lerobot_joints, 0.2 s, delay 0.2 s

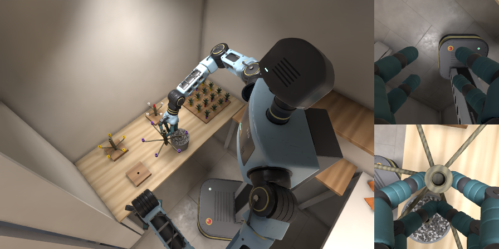R joints 55 63 -86 107 72 -44 76, 451 -197 233, 22 36 -91, 86 -51 0, 15, tips 19 -15 130, 19 17 131, -19 5 128, -19 -5 128. L joints 31 49 -41 110 57 -99 132, 431 244 294, 0 0 -100, 0 -100 0, 39, tips 19 27 131, 19 -28 131, -19 -28 131, -19 28 131. Torso joints 871. Base. Camera 289 386 1201, 5 -55 -83, -99 -10 1
{"right_j1.pos": 54.9, "right_j2.pos": 63.0, "right_j3.pos": -86.3, "right_j4.pos": 107.0, "right_j5.pos": 71.8, "right_j6.pos": -44.0, "right_j7.pos": 75.6, "right_grip.pos": 14, "right_thumb_x.pos": 18.6, "right_thumb_y.pos": -14.7, "right_thumb_z.pos": 129.8, "right_index_x.pos": 18.6, "right_index_y.pos": 17.0, "right_index_z.pos": 130.8, "right_middle_x.pos": -18.6, "right_middle_y.pos": 4.7, "right_middle_z.pos": 127.5, "right_ring_x.pos": -18.6, "right_ring_y.pos": -4.6, "right_ring_z.pos": 127.5, "left_j1.pos": 30.7, "left_j2.pos": 48.8, "left_j3.pos": -40.9, "left_j4.pos": 110.0, "left_j5.pos": 56.5, "left_j6.pos": -99.0, "left_j7.pos": 132.1, "left_grip.pos": 35, "left_thumb_x.pos": 18.6, "left_thumb_y.pos": 27.5, "left_thumb_z.pos": 131.2, "left_index_x.pos": 18.6, "left_index_y.pos": -27.5, "left_index_z.pos": 130.9, "left_middle_x.pos": -18.6, "left_middle_y.pos": -27.5, "left_middle_z.pos": 130.9, "left_ring_x.pos": -18.6, "left_ring_y.pos": 27.6, "left_ring_z.pos": 131.2, "t1.pos": 870.9, "forward.pos": 0.0, "left.pos": 0.0, "turn_left.pos": 0.0}

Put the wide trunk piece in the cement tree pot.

{"right_j1.pos": 52.0, "right_j2.pos": 79.4, "right_j3.pos": -86.3, "right_j4.pos": 113.9, "right_j5.pos": 86.7, "right_j6.pos": -42.3, "right_j7.pos": 47.9, "right_grip.pos": 1, "right_thumb_x.pos": 18.6, "right_thumb_y.pos": 15.2, "right_thumb_z.pos": 112.0, "right_index_x.pos": 18.6, "right_index_y.pos": -27.3, "right_index_z.pos": 97.9, "right_middle_x.pos": -18.6, "right_middle_y.pos": -28.5, "right_middle_z.pos": 99.6, "right_ring_x.pos": -18.6, "right_ring_y.pos": 28.6, "right_ring_z.pos": 99.6, "left_j1.pos": 30.8, "left_j2.pos": 48.7, "left_j3.pos": -40.9, "left_j4.pos": 109.8, "left_j5.pos": 56.5, "left_j6.pos": -99.0, "left_j7.pos": 132.1, "left_grip.pos": 35, "left_thumb_x.pos": 18.6, "left_thumb_y.pos": 27.9, "left_thumb_z.pos": 131.3, "left_index_x.pos": 18.6, "left_index_y.pos": -27.7, "left_index_z.pos": 131.7, "left_middle_x.pos": -18.6, "left_middle_y.pos": -27.7, "left_middle_z.pos": 131.7, "left_ring_x.pos": -18.6, "left_ring_y.pos": 27.6, "left_ring_z.pos": 131.5, "t1.pos": 870.9, "forward.pos": 0.0, "left.pos": 0.0, "turn_left.pos": 0.0}
